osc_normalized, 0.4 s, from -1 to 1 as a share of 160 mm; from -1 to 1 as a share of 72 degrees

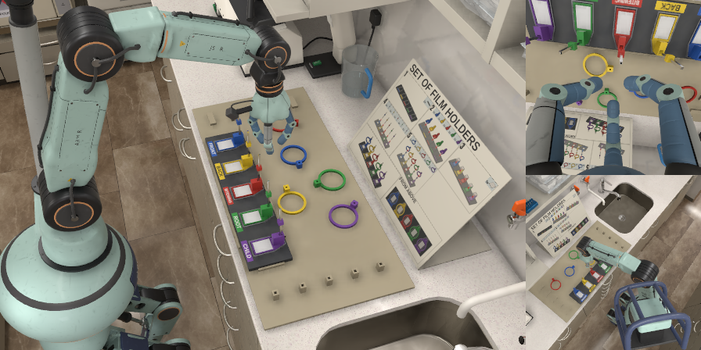R 427 21 182, 1 -5 -100, 41 91 -4, 32, tips 0 -24 146, 21 12 147, -21 12 147. Base. Camera 145 -868 1086, 19 65 -74, 96 -29 -1

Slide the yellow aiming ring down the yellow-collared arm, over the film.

[0.087, -0.032, -0.089, -0.009, 0.032, 0.440, 0.55, 0.000, 0.000, 0.000, 0.000, 0.000, 0.000, 0.000, 0.000, 0.000, 0.000, 0.000, 0.000]
